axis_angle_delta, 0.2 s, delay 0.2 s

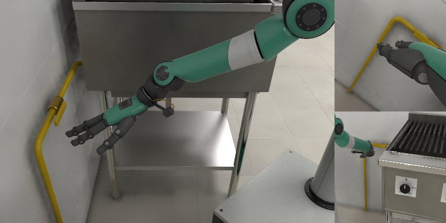R 489 -444 605, 14 -9 -99, 83 -52 17, 58, tips 89 107 107, 46 177 120, 8 194 120. Camera 847 179 1246, -54 -60 -59, -75 66 1

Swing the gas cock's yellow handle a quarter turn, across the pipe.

position: 2.4 -2.1 1.2; rotation: -0.55 -0.84 0.00 6.3; gripper: 5.8; thumb: 0.0 0.0 -0.1; index: 0.1 0.3 -0.5; middle: 0.0 0.0 0.0
